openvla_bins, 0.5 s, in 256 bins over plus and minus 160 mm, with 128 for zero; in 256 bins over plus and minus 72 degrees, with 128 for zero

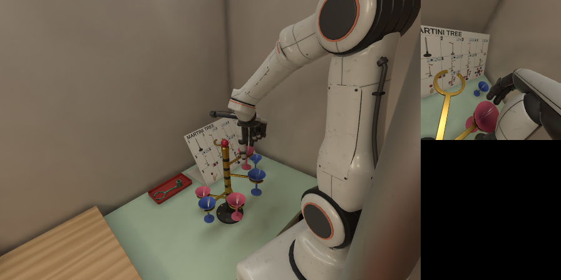R 153 37 947, 9 87 48, 34 -48 81, 79, tips 21 16 177, 34 117 178, 9 117 178, -14 58 93, -30 56 85. Base. Camera 790, -9 -87 -48

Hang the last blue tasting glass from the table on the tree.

136 72 134 127 119 123 149 128 128 128 128 128 128 128 128 128 128 128 128 128 128 128 128 128 128
